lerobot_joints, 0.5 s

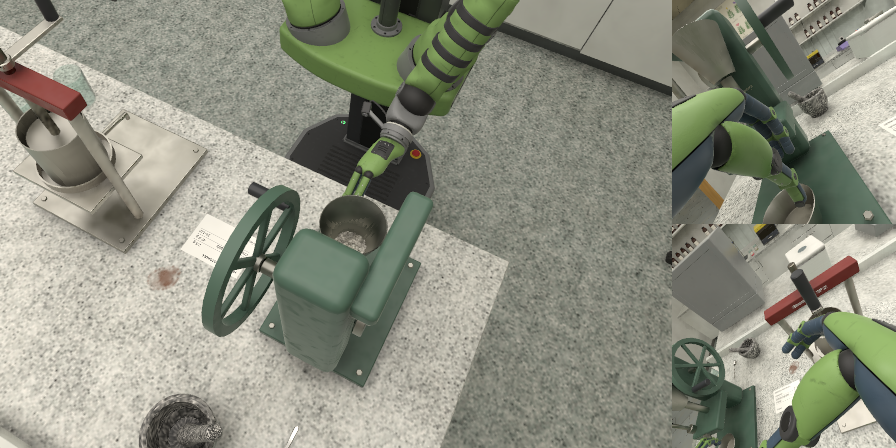R joints -19 -16 -22 111 20 39 24, 523 -267 462, 22 84 -49, 91 -36 -21, 118, tips 15 -28 141, 23 110 144, 6 110 144. L joints -19 18 -14 143 12 -51 -21, 593 198 141, 55 0 -84, -84 3 -54, 41, tips 15 -13 147, 23 -69 144, 6 -69 144. Torso joints 503. Camera 1058 346 989, -43 -17 -89, -46 89 5
{"right_j1.pos": -18.9, "right_j2.pos": -15.8, "right_j3.pos": -22.5, "right_j4.pos": 110.7, "right_j5.pos": 20.1, "right_j6.pos": 39.0, "right_j7.pos": 24.2, "right_grip.pos": 100, "right_thumb_x.pos": 15.1, "right_thumb_y.pos": -27.7, "right_thumb_z.pos": 140.8, "right_index_x.pos": 23.2, "right_index_y.pos": 110.2, "right_index_z.pos": 143.8, "right_middle_x.pos": 6.2, "right_middle_y.pos": 110.4, "right_middle_z.pos": 143.8, "left_j1.pos": -18.7, "left_j2.pos": 18.5, "left_j3.pos": -14.4, "left_j4.pos": 142.7, "left_j5.pos": 11.5, "left_j6.pos": -51.1, "left_j7.pos": -21.3, "left_grip.pos": 34, "left_thumb_x.pos": 15.2, "left_thumb_y.pos": -13.2, "left_thumb_z.pos": 146.8, "left_index_x.pos": 22.8, "left_index_y.pos": -68.6, "left_index_z.pos": 143.7, "left_middle_x.pos": 6.2, "left_middle_y.pos": -69.0, "left_middle_z.pos": 143.7, "t1.pos": 502.9}

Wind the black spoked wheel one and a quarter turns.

{"right_j1.pos": -18.9, "right_j2.pos": -15.8, "right_j3.pos": -22.5, "right_j4.pos": 110.7, "right_j5.pos": 20.1, "right_j6.pos": 39.0, "right_j7.pos": 24.2, "right_grip.pos": 100, "right_thumb_x.pos": 15.1, "right_thumb_y.pos": -27.7, "right_thumb_z.pos": 140.8, "right_index_x.pos": 23.2, "right_index_y.pos": 110.1, "right_index_z.pos": 143.8, "right_middle_x.pos": 6.2, "right_middle_y.pos": 110.4, "right_middle_z.pos": 143.8, "left_j1.pos": -31.6, "left_j2.pos": 18.8, "left_j3.pos": -9.9, "left_j4.pos": 136.7, "left_j5.pos": 32.5, "left_j6.pos": -60.6, "left_j7.pos": -31.7, "left_grip.pos": 34, "left_thumb_x.pos": 15.3, "left_thumb_y.pos": -13.1, "left_thumb_z.pos": 146.8, "left_index_x.pos": 22.7, "left_index_y.pos": -67.9, "left_index_z.pos": 143.8, "left_middle_x.pos": 5.5, "left_middle_y.pos": -68.7, "left_middle_z.pos": 144.0, "t1.pos": 502.8}
